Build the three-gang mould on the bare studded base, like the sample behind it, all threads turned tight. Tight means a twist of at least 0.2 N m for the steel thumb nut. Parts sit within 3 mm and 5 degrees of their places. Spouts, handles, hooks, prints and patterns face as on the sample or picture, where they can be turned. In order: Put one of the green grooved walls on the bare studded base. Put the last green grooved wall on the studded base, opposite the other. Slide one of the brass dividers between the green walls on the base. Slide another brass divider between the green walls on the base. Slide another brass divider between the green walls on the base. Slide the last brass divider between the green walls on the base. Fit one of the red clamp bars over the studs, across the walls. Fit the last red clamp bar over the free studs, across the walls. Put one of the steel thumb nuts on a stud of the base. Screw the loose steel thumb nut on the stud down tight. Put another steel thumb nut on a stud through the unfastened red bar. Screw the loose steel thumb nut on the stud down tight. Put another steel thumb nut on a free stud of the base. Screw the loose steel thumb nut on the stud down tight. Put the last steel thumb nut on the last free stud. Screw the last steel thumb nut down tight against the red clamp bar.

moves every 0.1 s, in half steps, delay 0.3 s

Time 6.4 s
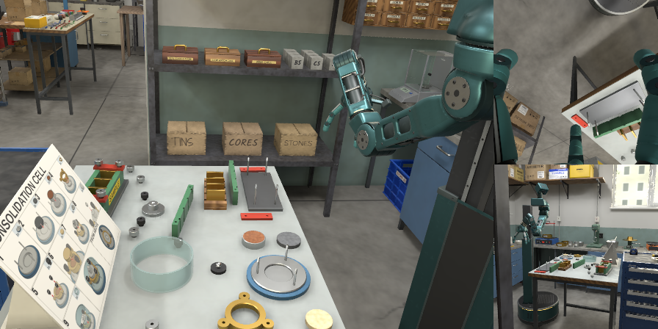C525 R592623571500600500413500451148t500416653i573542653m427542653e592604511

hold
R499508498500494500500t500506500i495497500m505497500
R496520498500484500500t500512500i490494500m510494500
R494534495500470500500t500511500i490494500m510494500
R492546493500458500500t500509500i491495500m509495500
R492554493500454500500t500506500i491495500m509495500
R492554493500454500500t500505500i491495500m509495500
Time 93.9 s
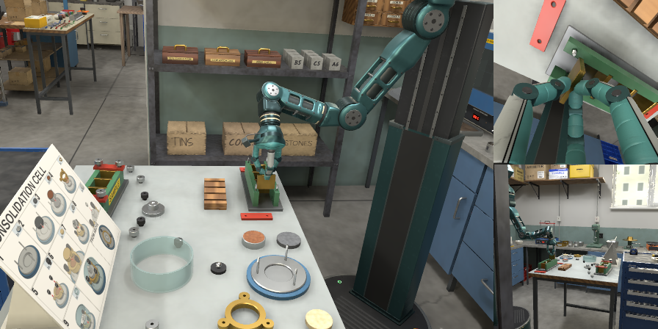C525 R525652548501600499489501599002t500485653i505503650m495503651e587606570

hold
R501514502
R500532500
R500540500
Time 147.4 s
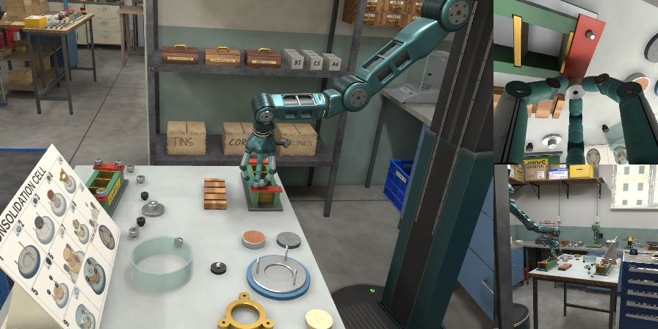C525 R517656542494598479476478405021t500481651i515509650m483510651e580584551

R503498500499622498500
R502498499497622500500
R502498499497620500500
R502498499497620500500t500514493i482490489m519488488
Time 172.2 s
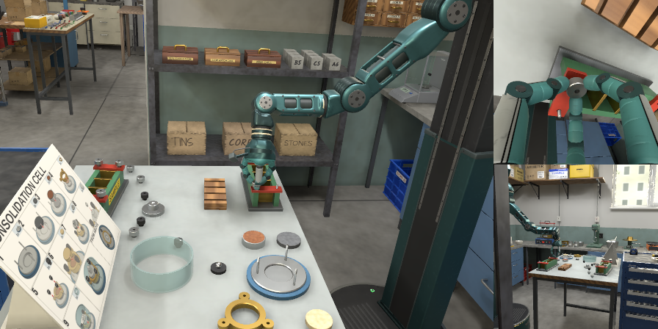C525 R517656541501598520506479598021t500482651i517510652m484509651e582587556

R501498502501526502500i474485483m524486484
R501500502500494500500t500520490i474485482m525486483
hold
hold
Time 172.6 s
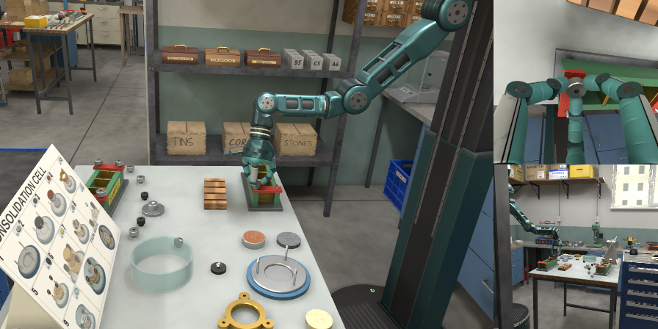C525 R517656541505598520526480594020t500482651i517510651m484509651e584588556

hold
hold
R498500501502532499500t500523487i470483478m528484479
R497500502502564499500t500525485i468481475m531482476
R497500502503578500500t500526485i467481474m532482475
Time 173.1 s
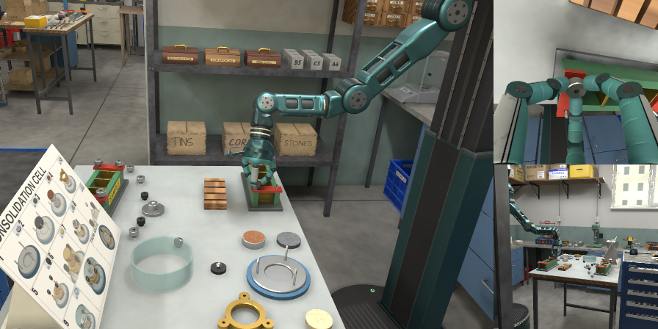C525 R517656541504598520520480596020t500482651i517510651m484509651e583588556

R498500504501574502500t500519490i473484482m526486483
R501498504501548502500t500505497i490494495m510494495
Rt500498501i501500500m501500500
R500496503t500498500i501501500m499500500
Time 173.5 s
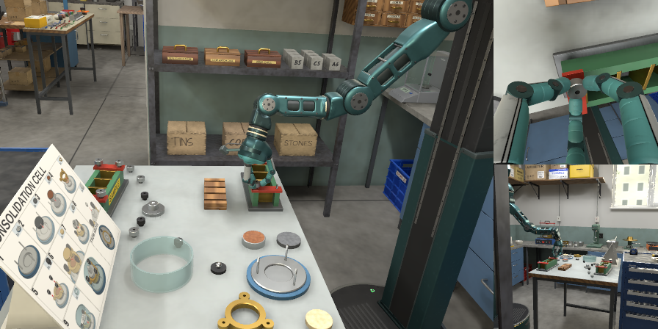C525 R517656541513598517558479579019t500484650i517510651m484509651e584588555

Rt500498500i502501500m499501499
Rt500499500i502501500m498501500
Rt500497500i503502500m497502499
hold
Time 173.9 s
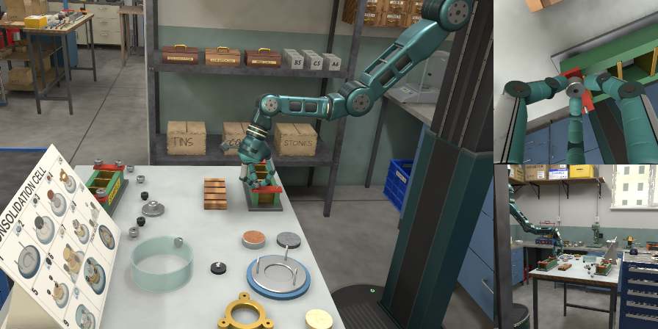C525 R517656541514598515568479570025t500479651i518510652m482510652e586590555

hold
Rt500498500i502501500m498501500
Rt500498501i502501501m498501502
R500500497t500497501
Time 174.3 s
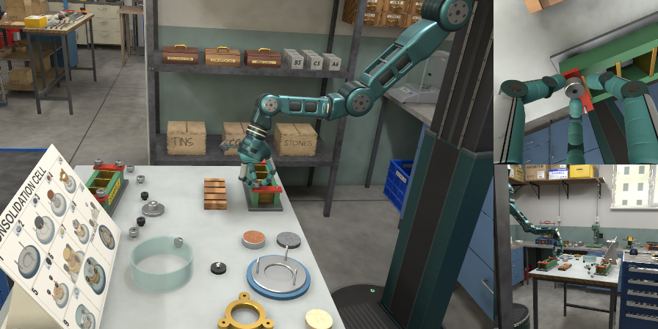C525 R517656542514598516568479570031t500476651i521512652m479512651e586590555

Rm498501501
Ri501501500
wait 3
R500476500
R500456500498500501500i499500500m501500500
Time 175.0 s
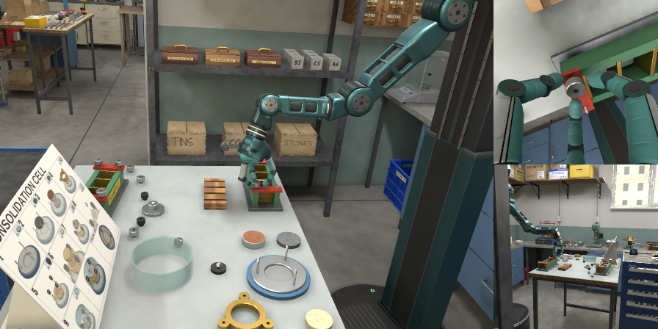C525 R517656541514598516568479570037t500473652i523514652m476514652e586590555

R498456501492492503500
R498468504486480508500
R495478506481464512500
R492482506480454510500
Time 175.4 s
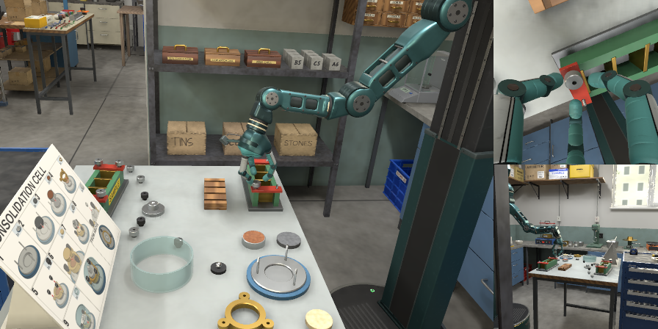C525 R517650541513598515568480571037t500473652i523514652m477514652e586590555

R488484507483448508500
R488486507489450506500
R489488506494456502500
R491490505496462501500
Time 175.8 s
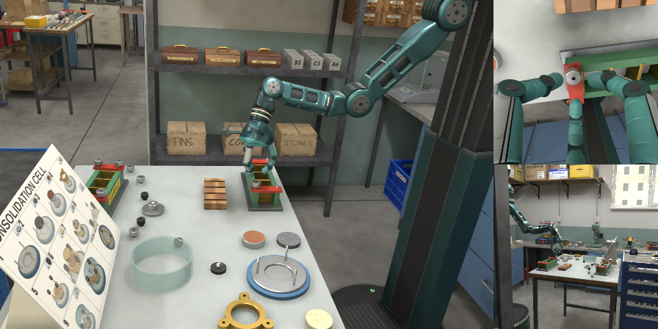C525 R515645542503600504547495588037t500473652i523513652m477513652e587592559

R492492503498470501500
R497494502498480501500
R500496503500490500500
hold
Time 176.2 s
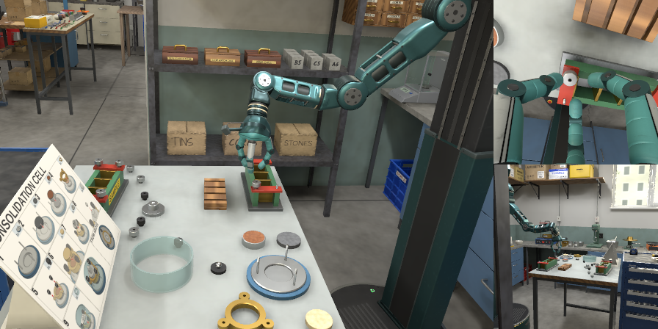C525 R513643543500600500517500598037t500473652i523513652m477513652e582587562

hold
hold
B502500501
B509500503
B519500507
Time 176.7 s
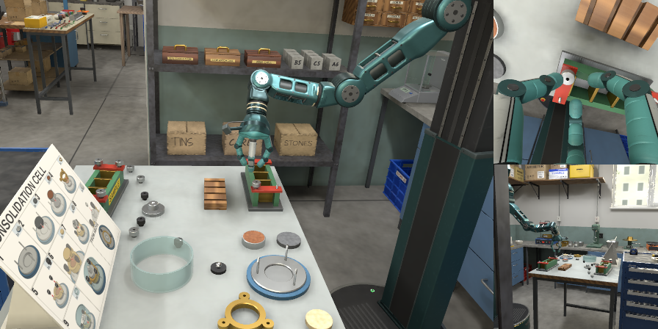C525 R512642543500600500511500599037t500473652i523513652m477513652e580585563

B529500511
B538501514
B546501517
B553501519
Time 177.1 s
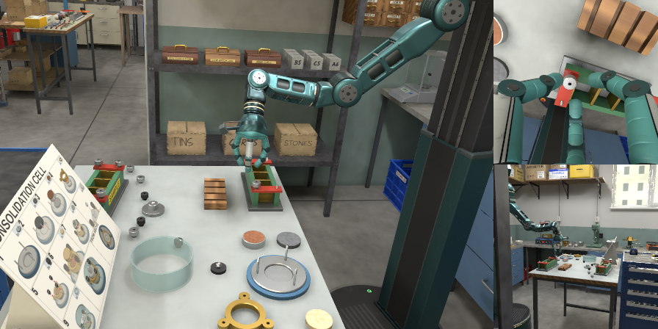C525 R509641540500600500510500600037t500473652i523513652m477513652e577585561

B559501521
R500500497 B564501523
B568502524
R498502497 B570502526
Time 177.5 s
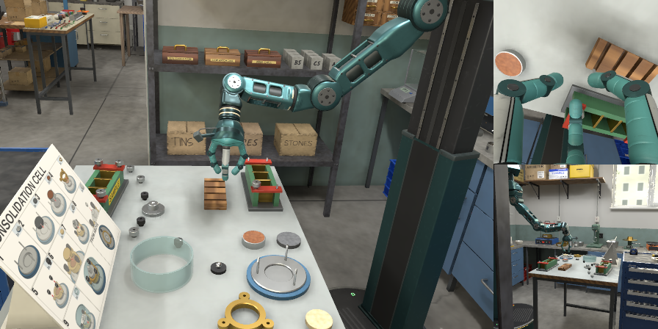C525 R491642525500600500504500600037t500473652i523513652m477513652e560585550

B571502525
B570501523
B568501523
B563502524
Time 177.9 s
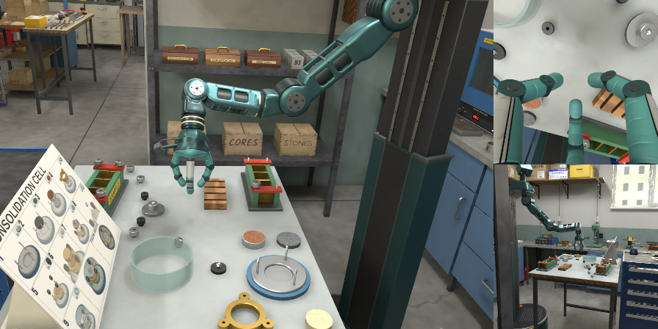C525 R467642502500600500497500600037t500473652i523513652m477513652e535585533

B558502523
B553501518
R502498503 B545501513
B536501512
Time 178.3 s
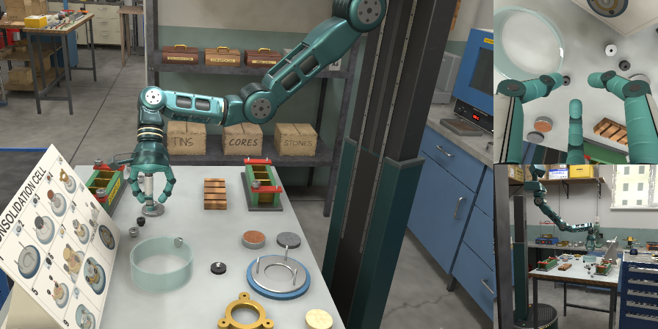C525 R446642478500600500490500599037t500473652i523513652m477513652e511585514

B527500510
B517500505
B508500503
hold
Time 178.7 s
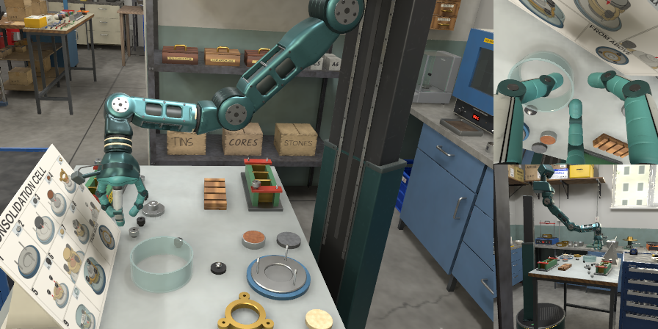C525 R433643463501600500485500599037t500473652i523513652m477513652e495585500

hold
hold
hold
hold
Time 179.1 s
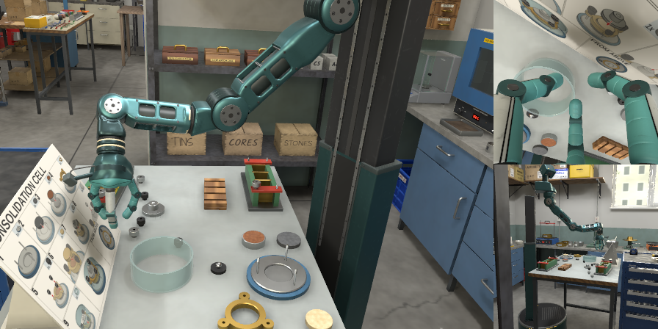C525 R431642461500600500485500599037t500473652i523513652m477513652e492585497

hold
hold
hold
R501502504500488500500
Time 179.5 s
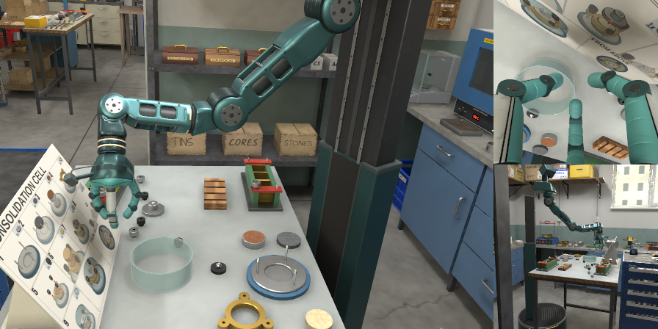C525 R431642461500600500485500599037t500473652i523513652m477513652e492585497

R500504510501472502500
R499508516503458500500
R499510518504446502500
R500510520502440503500
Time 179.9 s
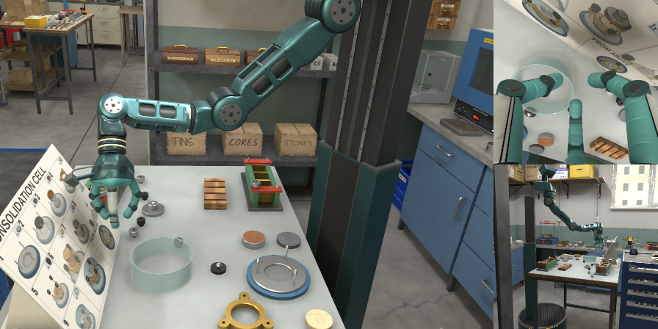C525 R431642461500600500479500598037t500473652i523513652m477513652e491585497

R502510522502438503500
R503510523501436502500
R503510523501436502500
R503510523502436503500
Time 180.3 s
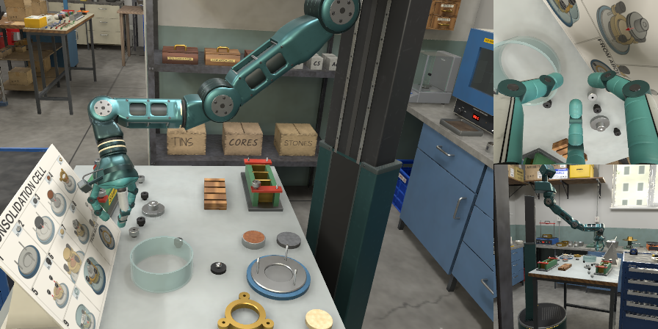C525 R431645465498600502443497582037t500473652i523513652m477513652e487580496

R503510523502436503500
R503508520502436503500
R504508522502436503500
R504508522501436502500
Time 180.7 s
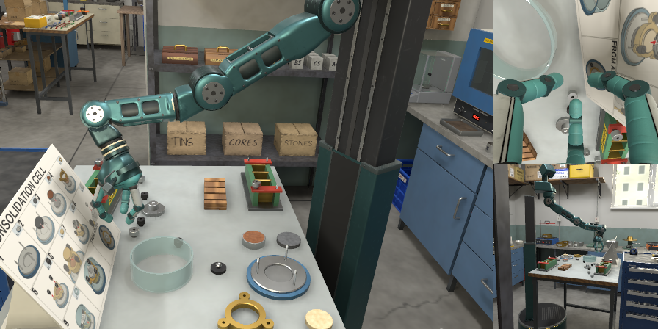C525 R432647471495600501412495547037t500473652i523513652m477513652e481572495

R503508523501436502500
R502508522501436502500
R503512523501436502500
R502510522503436500500
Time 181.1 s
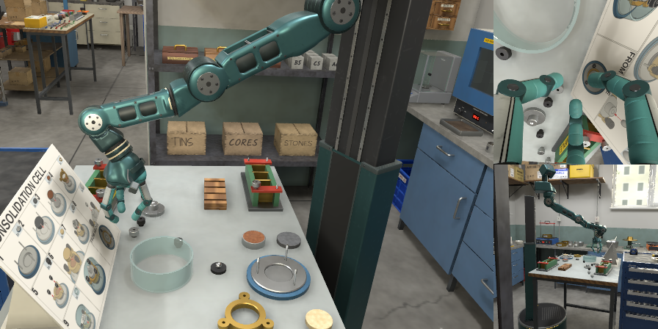C525 R432649475493600499400493501037t500473652i523513652m477513652e478567493

R502510522503436500500
R500508520502436499500
R500510520503436498500
R499508521504436499500
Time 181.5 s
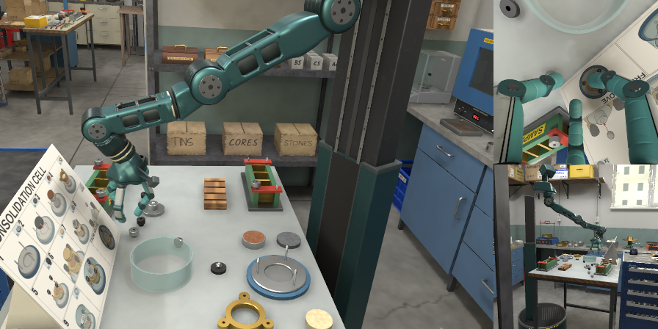C525 R433651480493600497411493456037t500473652i523513652m477513652e479568492

R499508521503438500500
R502510522503436498500
R500510520503436498500
R500510520503436500500
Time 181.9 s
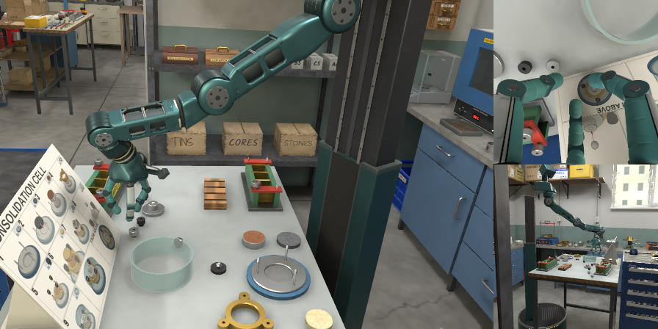C525 R432653485496600496440495420037t500473652i523513652m477513652e483574492

R500510520503436500500
R502510519504436499500
R502512516504438499500
R501514514503440500500
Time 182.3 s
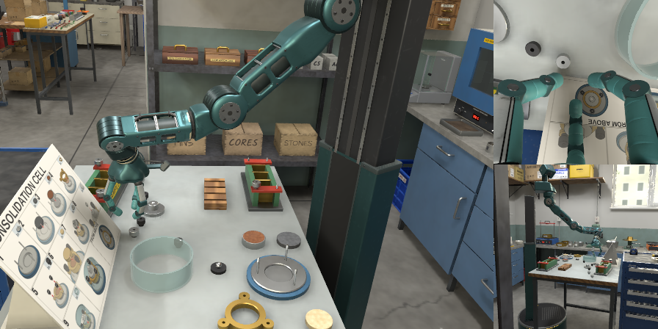C525 R432655489499600497483497402037t500473652i523513652m477513652e490583494

R501516514503442500500
R501518512503452500500
R503524508501462502500
R501532504500478503500
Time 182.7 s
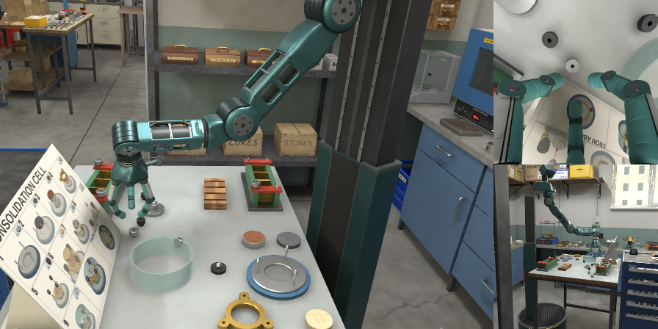C525 R433657493500600499528499404037t500473652i523513652m477513652e499591497

R500536500
R500526500500500500500
hold
hold
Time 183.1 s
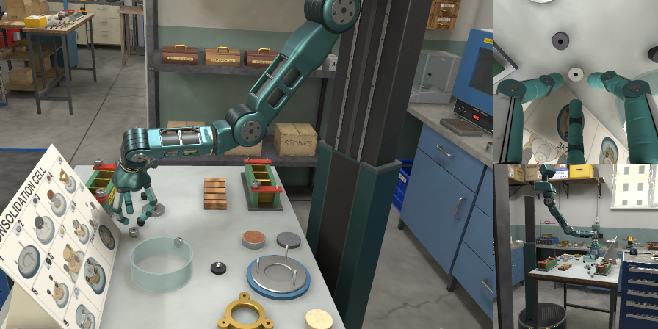C525 R433663494500600500550500413037t500473652i523513652m477513652e504595499

hold
hold
hold
R502520499
R502538499
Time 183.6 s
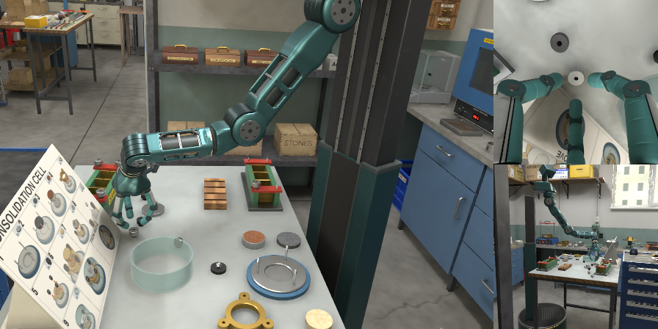C525 R433665494500600500549500413037t500473652i523513652m477513652e503595499

R502540499
R499530498
R500516500
hold
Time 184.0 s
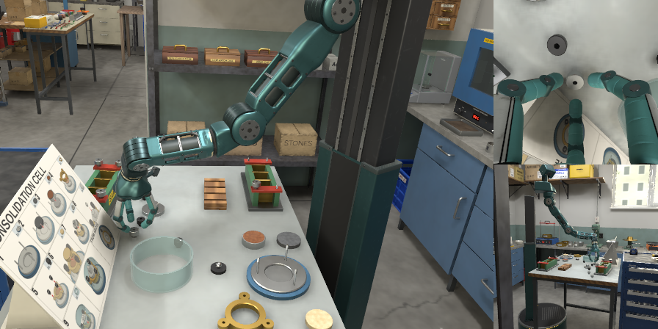C525 R433669494500600500549500413037t500473652i523513652m477513652e502594498

hold
Rt500502500i498499500m502499500
Rt500504500i496498500m504498500
Rt500504500
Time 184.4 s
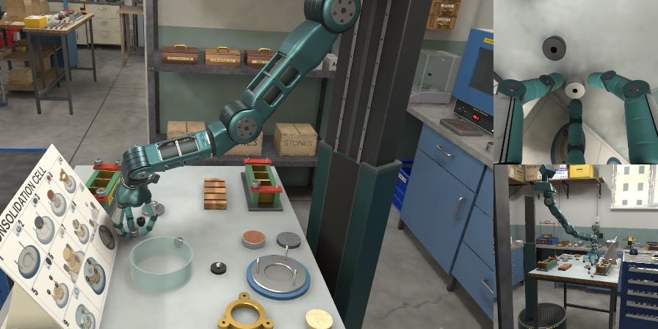C525 R433673494500600500549500413037t500473652i523513652m477513652e501593498

Rt500504500i496498500m504498500
Rt500504500i496498500m504498500
R500500500t500504500i496498500m504498500
Rt500504500i496498500m504498500
Rt500501499i498499499m502499499
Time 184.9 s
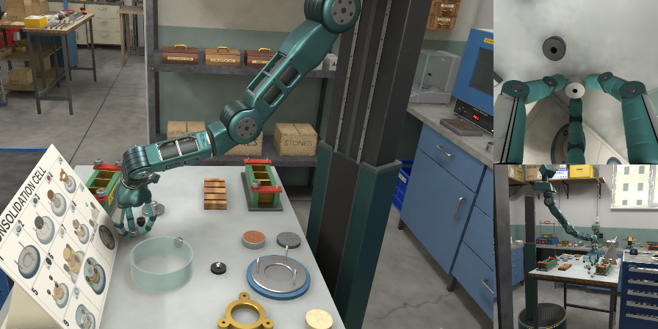C525 R433673494500600500549500413028t500477652i519511652m481511652e501593498

Rt500505497i493496496m507496496
Rt500509495i488493493m512493493
Rt500511496i487492493m514492493
Rt500510496
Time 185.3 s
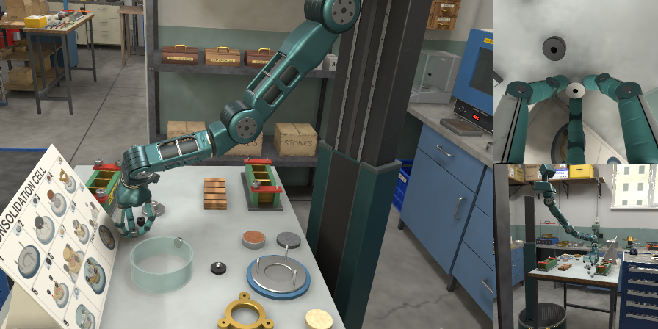C525 R433673494500600500549500413023t500479652i517510653m483510653e501593498

hold
hold
hold
hold
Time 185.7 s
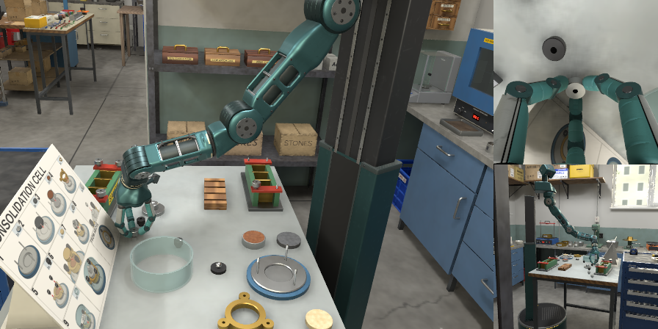C525 R433673494500600500549500413021t500481652i516509652m484509652e501593498

R498500501
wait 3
R500474500
R500448500
R500424500
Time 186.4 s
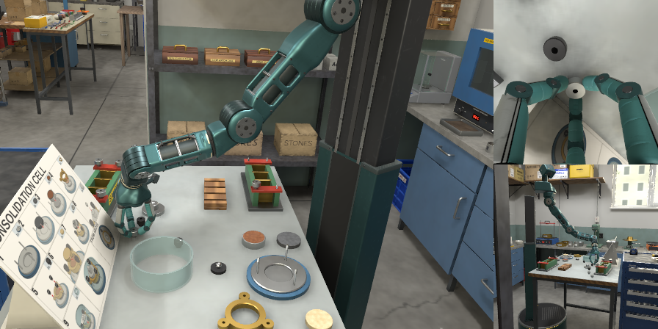C525 R433673494500600500549500413021t500481652i516509652m484509652e501593498

R503410500
R503410500
R500424500
R498442501
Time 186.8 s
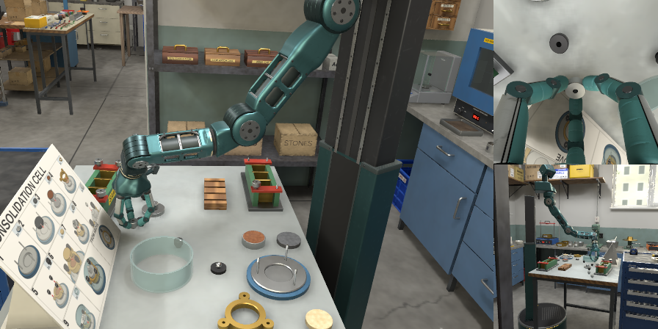C525 R433664494500600500549500413021t500481652i516509652m484509652e504595499

R498456501
R500476500
hold
hold
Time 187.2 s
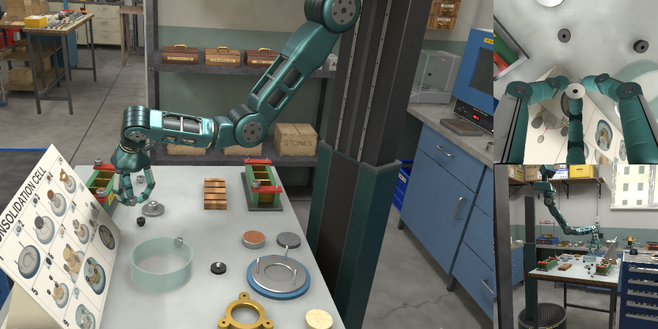C525 R433648494500600500549500413021t500481652i516509652m484509652e504596499

hold
hold
B497500497
B490500490
B480500479
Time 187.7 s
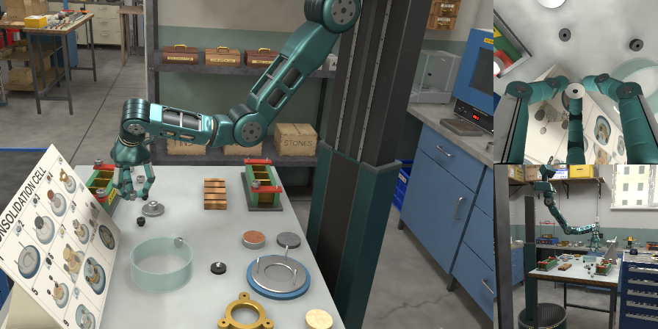C525 R433645494500600500549500413021t500481652i516509652m484509652e504596499

B469501467
R506494508 B458502457
B449502448
B442503442
